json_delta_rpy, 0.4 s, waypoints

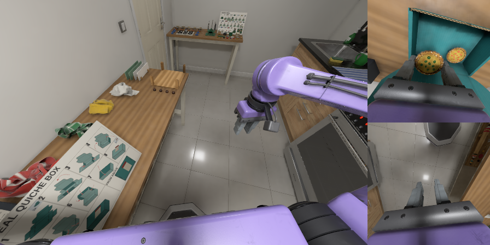R 360 -249 329, -1 0 -100, -1 100 0, 30. L -126 626 121, 4 20 -98, -99 17 -1, 65. Base. Camera 125 -8 693, 62 -7 -78, -11 -99 0

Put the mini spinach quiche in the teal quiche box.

{"right": {"position": {"x": 0.4, "y": -0.5, "z": 0.6}, "rotation": {"roll": -0.1, "pitch": 0.0, "yaw": 0.0}}, "left": {"position": {"x": -3.3, "y": 0.2, "z": -4.5}, "rotation": {"roll": 0.2, "pitch": 0.2, "yaw": 0.0}, "grip": 0.68}, "base": {"forward": 0.1, "left": 0.0, "turn_left": -0.1}}
